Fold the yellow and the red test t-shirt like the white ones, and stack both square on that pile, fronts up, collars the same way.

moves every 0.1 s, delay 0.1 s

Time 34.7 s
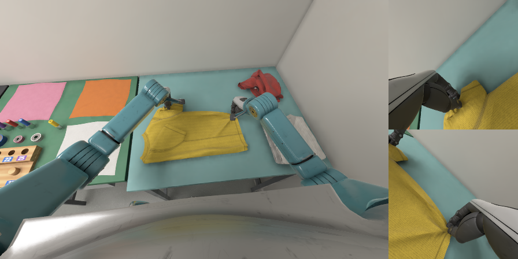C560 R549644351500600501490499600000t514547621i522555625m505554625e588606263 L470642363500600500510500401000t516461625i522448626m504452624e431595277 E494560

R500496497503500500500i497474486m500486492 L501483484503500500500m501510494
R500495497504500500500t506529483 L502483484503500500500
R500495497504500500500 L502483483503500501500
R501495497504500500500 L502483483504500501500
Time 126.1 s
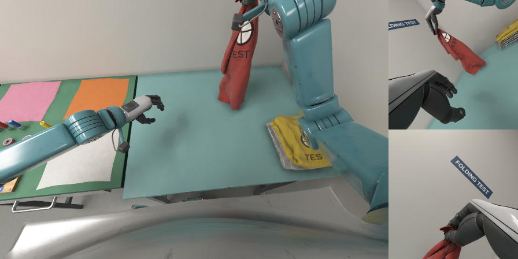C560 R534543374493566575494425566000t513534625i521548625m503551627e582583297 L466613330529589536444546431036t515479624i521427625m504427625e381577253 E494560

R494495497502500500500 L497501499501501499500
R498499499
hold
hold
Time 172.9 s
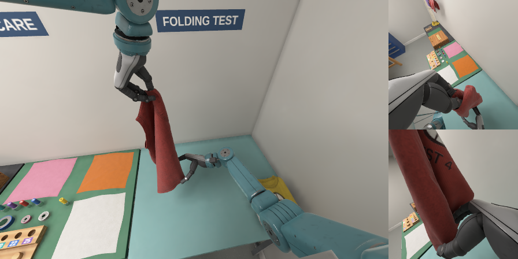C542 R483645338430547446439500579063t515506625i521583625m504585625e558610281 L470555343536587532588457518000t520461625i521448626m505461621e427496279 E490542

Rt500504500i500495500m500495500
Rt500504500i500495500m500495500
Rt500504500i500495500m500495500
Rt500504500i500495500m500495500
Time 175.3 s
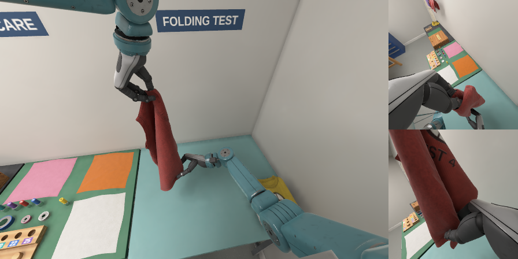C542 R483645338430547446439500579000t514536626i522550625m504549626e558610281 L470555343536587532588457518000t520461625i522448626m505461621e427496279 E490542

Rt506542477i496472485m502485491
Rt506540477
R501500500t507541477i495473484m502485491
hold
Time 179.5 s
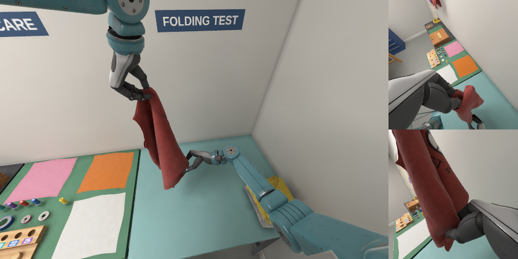C542 R490642342429552452443497582000t514539625i522549625m504548626e565610281 L466555345537586535586454521000t520461625i522448626m505461621e425497279 E490542

R520487516507506496500 L484501509503495496500
R520486516507506496500 L485502510503495496500
R520486516507505496500 L486502510503494497500
R520486516507505496500 L487503509502494497500
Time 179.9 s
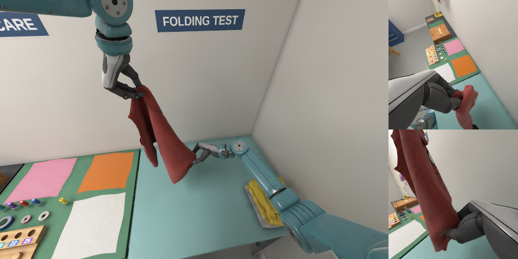C542 R499637349429561464449492586000t514539625i522549625m504548626e572609280 L460555349539582542582448525000t520461625i522448626m505461621e421498278 E490542

R519486516507506497500 L487503509502495496500
R518485516507506497500 L486505509503495496500
R517484516507505496500 L487506509503495496500
R518483516507505496500 L488506509503495496500
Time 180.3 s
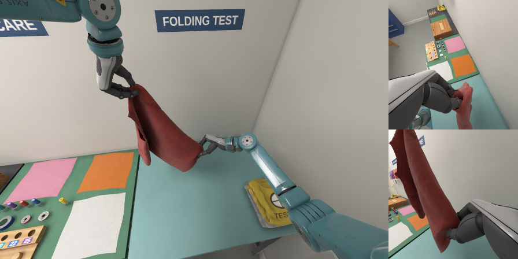C542 R506632356430568476456486588000t514539625i522549625m504548626e577608280 L455557354540578548577443530000t520461625i522448626m505461621e417500278 E490542

R518483516507505496500 L489507509503495497500
R517482515507506496500 L489508509503495496500
R515481515507506496500 L490508509503495496500
R515481515507505496500 L490508509503495496500
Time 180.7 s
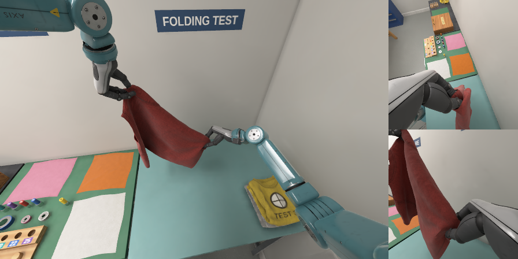C542 R514625363433574489462479590000t514539625i522549625m504548626e581606281 L450560358540574554571438533000t520461625i522448626m505461621e413503279 E490542

R514481516507505496500 L491509509503495496500
R514480516506506496500 L491510510502496496500
R513480515506506496500 L491510510502496495500
R513479515507505496500 L492511509503496495500
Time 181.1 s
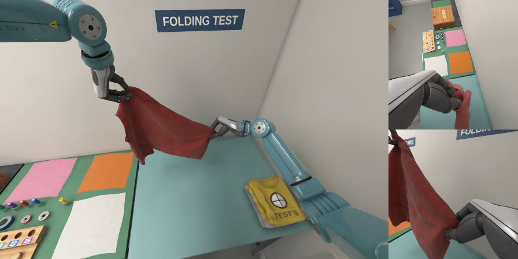C542 R520617370437578501467473591000t514539625i522549625m504548626e584604283 L446564362541570559565433535000t520461625i522449626m505461621e411506279 E490542

R512479515507505496500 L493511509503495496500
R511478515507505496500 L494512509503495496500
R510478515507506496500 L496512510503496495500
R509478515507506496500 L497512511503496495500
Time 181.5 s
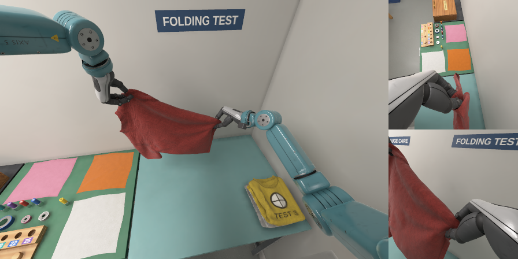C542 R525608377442581513472465590000t514539625i522549625m504548626e586601286 L443568366541565564558427536000t520461625i522449626m505461621e408509281 E490542

R508477514507506496500 L498513511502496495500
R508477515507505496500 L498513511502496495500
R508477515507505496500 L498514510503496495500
R507477515507506496500 L498513510503496495500
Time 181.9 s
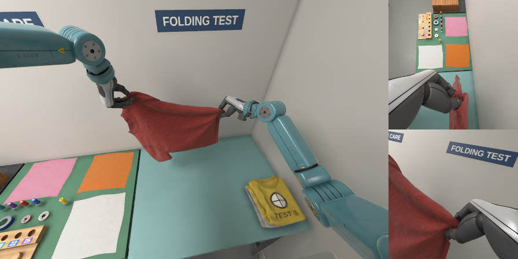C542 R529598384449582526477458588000t514539625i522549625m504548626e586599289 L443573371542559569550422537000t520461625i522449626m505461621e407514283 E490542

R505478513507506496500 L498513509503496495500
R504481511506505497500 L499512509502497496500
R503485509505503498500 L499509507502498497500
R502489507503502498500 L500506505501498498500
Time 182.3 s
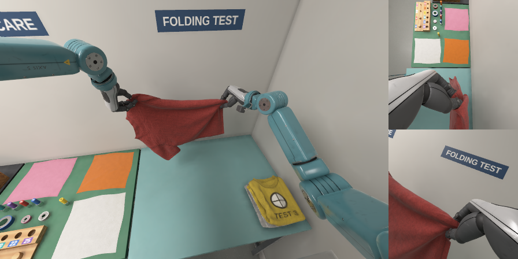C542 R531590390455582537481451585000t514539625i522549625m504548626e584596293 L442578375542554573544418536000t520461625i522449626m505461621e407518284 E490542

R501494504502501499500 L500503502
hold
hold
hold
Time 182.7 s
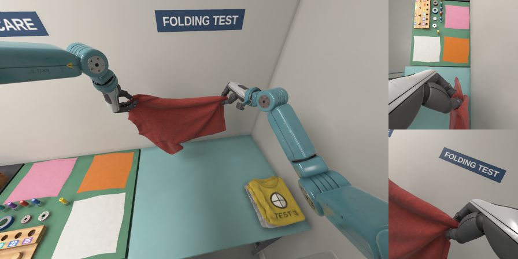C542 R531588391457581539482449584000t514539625i522549625m504548626e584595294 L442580376542553573542417536000t520461625i522449626m505461621e407519285 E490542

L500500500500500499500
hold
hold
hold
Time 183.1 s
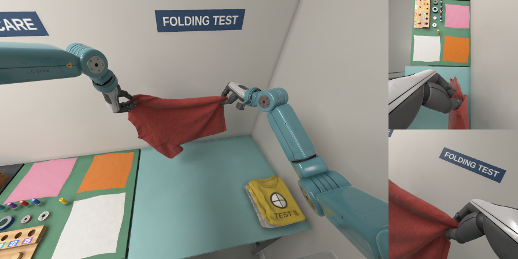C542 R531588391457581539482449584000t514539625i522549625m504548626e584595294 L442580376542553573541417536000t520461625i522449626m505461621e407520285 E490542

hold
hold
hold
hold
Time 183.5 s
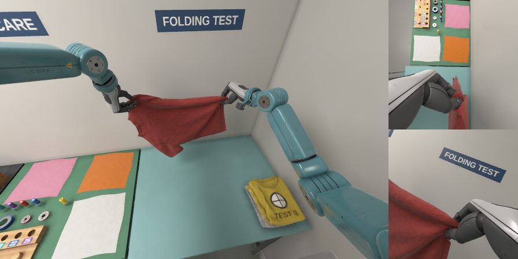C542 R531588391457581539482449584000t514539625i522549625m504548626e584595294 L442580376542553573541417536000t520461625i522449626m505461621e407520285 E490542

hold
hold
hold
hold
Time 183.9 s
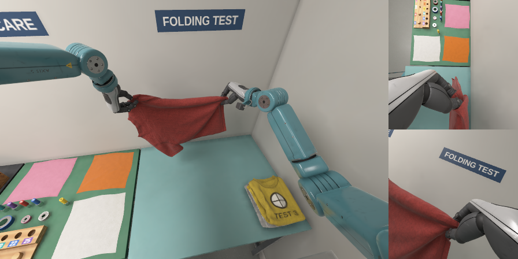C542 R531588391457581539482449584000t514539625i522549625m504548626e584595294 L442580376542553573541417536000t520461625i522449626m505461621e407520285 E490542

hold
hold
hold
hold
R500503502500500498500 L499500503501500500500
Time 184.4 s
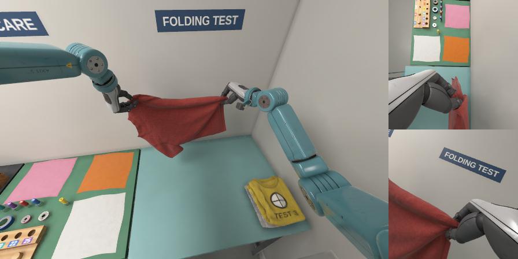C542 R531588391457581539482449584000t514539625i522549625m504548626e584595294 L442580376542553573541417536000t520461625i522449626m505461621e407520285 E490542

R499508506501500497500 L499500506
R498514510502501496500 L499501510501500500500
R497518513502501495500 L498502513502499500500
R497521515503500495500 L498503515503499500500
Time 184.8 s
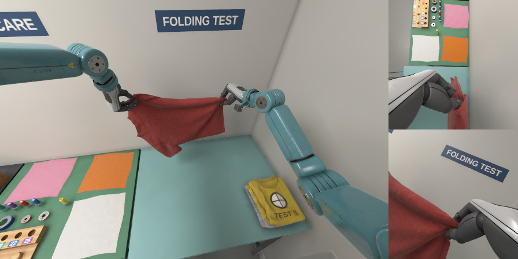C542 R531591393460582541480449584000t514539625i522549625m504548626e583595295 L442580378542552574541416536000t520461625i522449626m505461621e408521286 E490542

R496524516503500495500 L497503516
R496525516502500495500 L497505516502499500500
R497525516502500496500 L497505516503499500500
R498526515 L497507516
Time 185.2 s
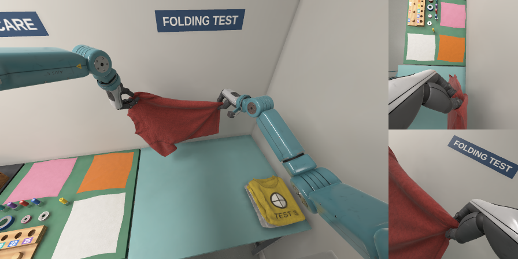C542 R530600400466583543476448582000t514539625i522549625m504548626e579595296 L441581384542550576541415534000t520462625i522449626m505461621e411525289 E490542

R497527514 L498508515502499500500
R497526515 L498512514502499500500
R496526515 L497515514502499500500
R496527513500501500500 L497518514502499501500
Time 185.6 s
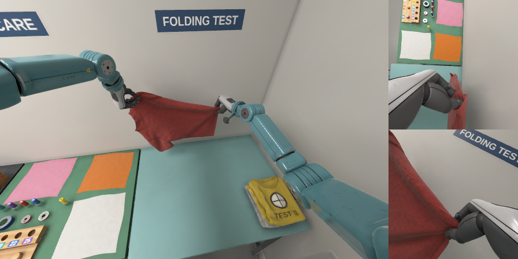C542 R529611406467583544475447581000t514539625i522549625m504548626e575594299 L440585391541548578540414531000t520462625i522449626m505461621e416530292 E490542

R497527510 L498520511
R499527504 L500522504
R501527498 L501523496500500500500
R501524492 L502522486498501500500
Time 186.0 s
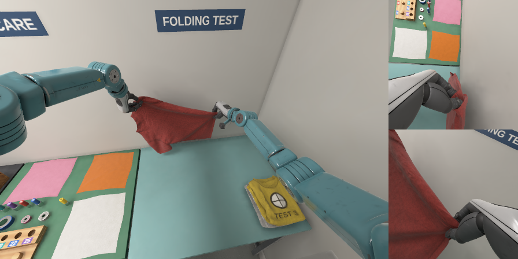C542 R527623410467584544476447582000t514539625i522549625m504548626e571592301 L439593395540547579541414530000t520462625i522449626m505461621e421538294 E490542

R502521487 L503519480497501500500e485493496
R503517485 L503517477496501500500
R503516484 L504517476495501501500
R503517485 L504519476495501501500
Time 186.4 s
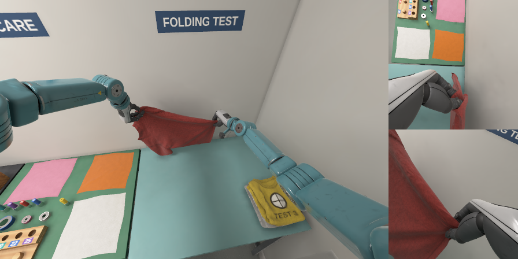C542 R528632406468583544476447582000t514539625i522549625m504548626e572596298 L440602388541550577541415533000t520462625i522449626m505461621e415537293 E490542

R503517485 L504518477496501500500
R503517485 L504519477496501500500e487503494
R502517485 L503519477495501501500
R502518486 L504519477495501501500
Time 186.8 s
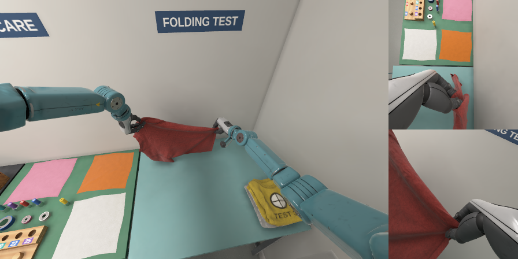C542 R529639400468583545476447582000t514539625i522549625m504548626e574601292 L442610378541554573543418537000t520461625i522449626m505461621e411536291 E490542

R503517486 L504518479496502501500
R503517485 L504520478495502501500e492509496
R502516485 L504520477495501501500e491510496
R502517485 L503519478495501501500
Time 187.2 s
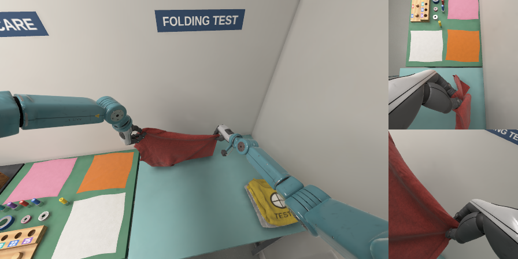C542 R530646393468583545476447581000t514539625i522549625m504548626e576604287 L444618369542560568545421542000t520461625i522449626m505461621e407538289 E490542

R502517485 L504519478495502501500
R503517485 L504520479495502501500
R503518485 L504520479496501501500e494511497
R503518485 L503521478496501501500e494512497
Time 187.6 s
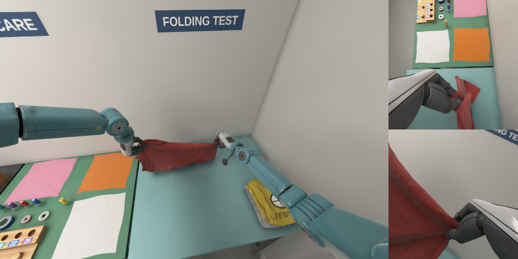C542 R531653387468583545476447581000t514539625i522549625m504548626e578607282 L445626359542565563547425546000t520461625i522448626m505461621e405540289 E490542

R502518484 L503521479496501501500e496511498
R503517484 L504520479496501501500
R503519484 L504521479496501501500
R503518485 L504521479496502501500e496514497
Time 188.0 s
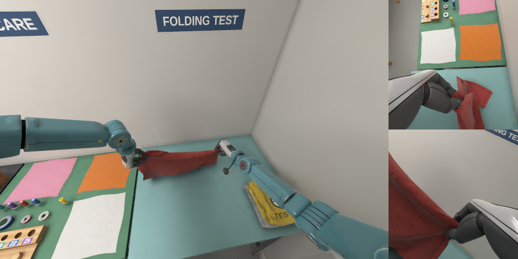C542 R532660381468583545476447582000t514539625i522549625m504548626e581608278 L447635350542569559549428550000t520461625i522448626m505461621e404545288 E490542

R503518484 L504522479496502501500e498517498
R503518484 L503521480496501501500e500514499
R502517485 L504520480496501501500e500511499
R502517485 L504521479496501501500e503511501
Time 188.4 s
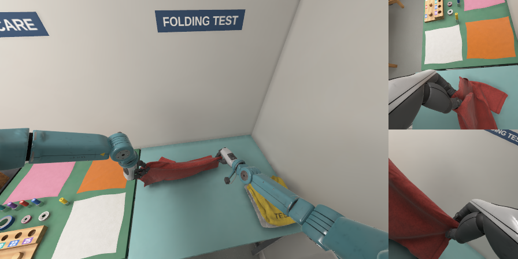C542 R534668374468583545476447581000t514539625i522549625m504548626e583608276 L448644342542573554551432553000t520461625i522448626m505461621e403551287 E490542

R503517484 L504521480496501502500e503511500
R503516484 L504521480496502501500e500517497
R503516484 L504522479496502501500e499520496
R502515485 L503521479496501501500e500516497
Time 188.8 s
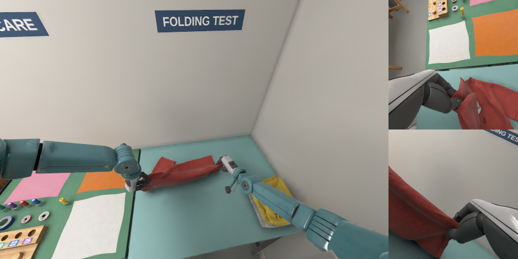C542 R535675368468583545476447581000t514539625i522549625m504548626e584609274 L450653333542577549553436555000t520461625i522448626m505461621e403556287 E490542

R502515485 L503521480496501502500
R502515485 L504521480496502502500
R503516485 L504521480496502501500
R503516485 L504521480496502501500
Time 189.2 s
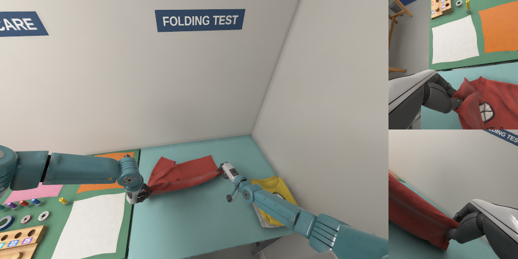C542 R536681361468583545476447581000t514539625i522549625m504548626e585610271 L451662324541580543556440558000t520461625i522448626m505461621e404562286 E490542

R502515485 L503522480496502501500e504519496
R502514485 L503521480496502501500e501521493
R502512485 L503521479496501501500
R503509485 L504520479496501501500
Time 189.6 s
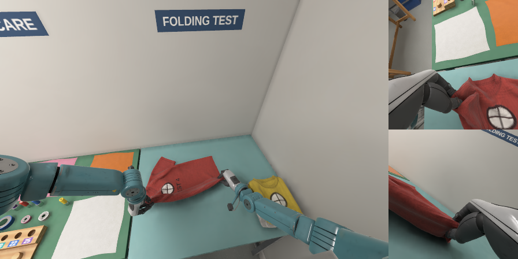C542 R537687355467583545476447581000t514539625i522549625m504548626e584611270 L453671316541583537558444559000t520461625i522448626m505461621e406569284 E490542

R503506484 L504520479496501501500
R504503483 L504520478496501502500
R504500483 L504519478496501502500
R503498483 L504517479497501502500
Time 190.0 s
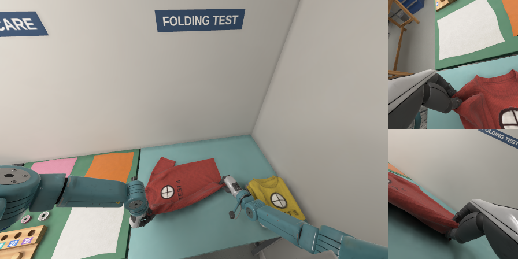C542 R538690348468583545476447581000t514539625i522549625m504548626e586612265 L455680307540586532560449562000t520461625i522448626m505461621e408575283 E490542

R502498484e510499488 L503515480497500501500e504514494
R502498487 L503511485497500501500e501514492
R502498491 L502508489e500511493
R501498496 L501504494e500506496
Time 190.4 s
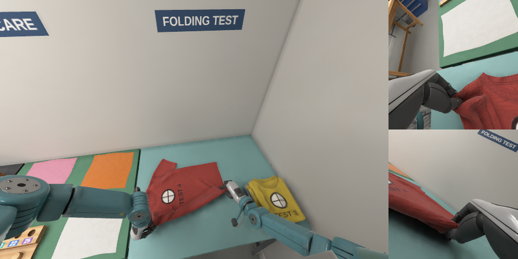C542 R539689342468584544476447582000t514539625i522549625m504548626e590612260 L456686299539588528561453564000t520461625i522448626m505461621e410581280 E490542

hold
L500500500
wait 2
E501501
E504516
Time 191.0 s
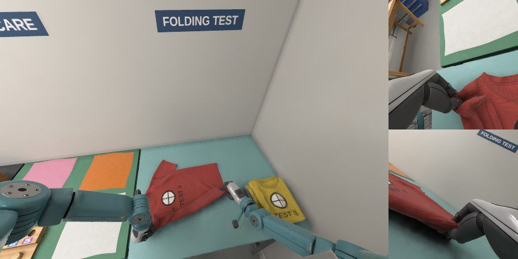C542 R539689341468583545476447581000t514539625i522549625m504548626e590612259 L456687297539588527561453564000t520461625i522448626m505461621e410583279 E490542

E509541
E514563
E515568
E512551
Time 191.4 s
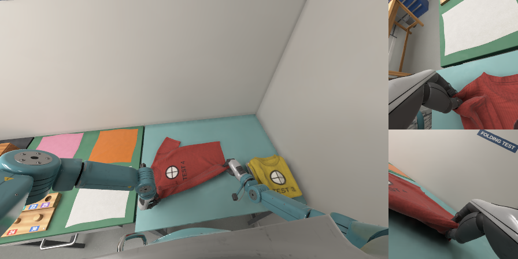C552 R544686341469583546479447582000t514539625i522549625m504548626e591609256 L459684300540588526564453561000t520461625i522448626m505461621e412579285 E492552

hold
hold
hold
hold
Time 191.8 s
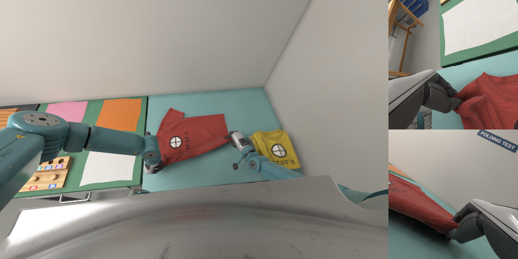C560 R547683341471583547482447583000t514539625i522549625m504548626e592606255 L461682303541588524566453559000t520461625i522448626m505461621e414577289 E494560

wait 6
Rt506536481i496476487m501488493 Lt501464481i496527486m500502499
Rt503516492i498495497m500503498 Lt498484492i499507496m499487503
Rt502489499i500517500m500524502 Lt496510499i500486500m499474505
Rt501477500i500524501m500527500 Lt495523500i499478500m499465505
Rt502473501i499523499m500522499 Lt496528501i499478499m500471502
Rt500483501i499517500m500512499 Lt498518500i499484499
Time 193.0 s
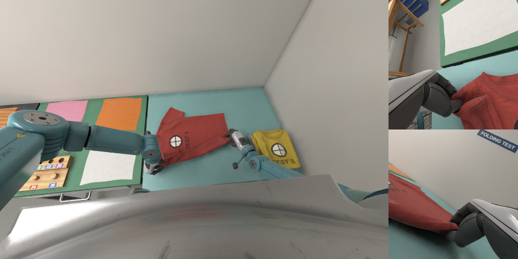C560 R547683341471583547482447583017t515532624i522562626m504566627e592606255 L461682303541588524566453559015t517468624i522437626m504438625e414577289 E494560

Rt500494500i500507499m500505500 Lt500506500i500494499m500494500
Lm500499500
Rt500501500 Lt500499500
hold
